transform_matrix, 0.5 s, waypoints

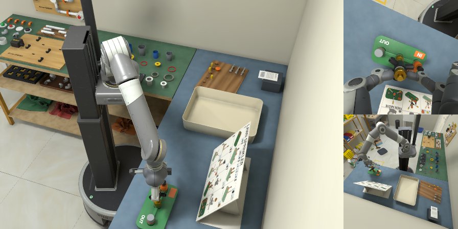R 273 -561 147, 0 3 -100, 2 100 3, 27, tips 0 -27 158, 30 125 157, 0 23 161, -30 125 157. Base. Camera 337 -1371 1413, 0 70 -71, 100 -1 0
matrix: -1.000 0.024 0.002 0.273 0.024 0.999 0.032 -0.561 -0.001 0.032 -0.999 0.147; gripper: 0.027; thumb: 0.000 -0.027 0.158; index: 0.030 0.125 0.157; middle: 0.000 0.023 0.161; ring: -0.030 0.125 0.157
base: 0.000 0.000 0.000

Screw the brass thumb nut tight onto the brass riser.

matrix: -0.811 0.585 0.020 0.274 0.585 0.810 0.028 -0.560 0.000 0.034 -0.999 0.147; gripper: 0.009; thumb: 0.000 -0.016 0.153; index: 0.030 0.115 0.166; middle: 0.000 0.004 0.151; ring: -0.030 0.115 0.165
